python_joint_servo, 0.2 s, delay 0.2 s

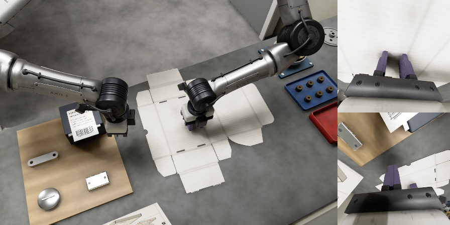R joints 42 71 -83 128 53 -71 -3, 306 -324 121, 0 0 -100, -91 41 0, 0. L joints 51 5 -104 90 50 -76 87, 328 -75 15, 0 0 -100, 14 99 0, 30. Torso joints 469. Base. Camera 715 -378 866, -46 24 -85, 43 90 2
right.servo_j([0.740, 1.242, -1.442, 2.238, 0.933, -1.239, -0.058])
right.gripper.move(0.000)
left.servo_j([0.897, 0.087, -1.811, 1.564, 0.881, -1.323, 1.511])
left.gripper.move(0.030)
torso.move(0.469)
base.move(0.000, 0.000, 0.000)

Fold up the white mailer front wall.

right.servo_j([0.750, 1.214, -1.479, 2.228, 0.907, -1.233, -0.335])
left.servo_j([0.892, 0.085, -1.813, 1.554, 0.878, -1.317, 1.508])
